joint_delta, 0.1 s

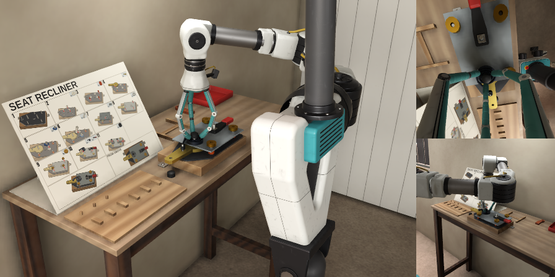R joints 97 62 -82 107 -87 99 86, 486 -255 80, 1 0 -100, -77 64 0, 32, tips 0 -22 200, 19 12 199, -19 11 199. Torso joints 279. Base. Camera -307 791 708, 52 -73 -44, -81 -58 1

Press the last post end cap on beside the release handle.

R517495510494514522502503t500497500i503501500m498501500
